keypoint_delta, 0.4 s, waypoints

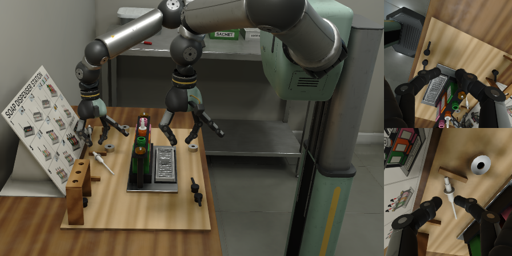R -282 687 1298, 8 99 -11, 87 -2 50, 18, tips 0 -19 145, 23 103 129, 0 17 147, -23 103 129. L 2 513 1007, 0 100 0, -92 0 -38, 21, tips 0 20 145, 23 -102 129, 0 -19 147, -23 -103 129. Base. Camera 764, 3 43 90, 100 -6 0

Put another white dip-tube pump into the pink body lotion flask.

R500539500t500501500i500501500m500500501r500501499 L500500500496500499504500503t500500500i500500500m500500500r500500500 B500500500
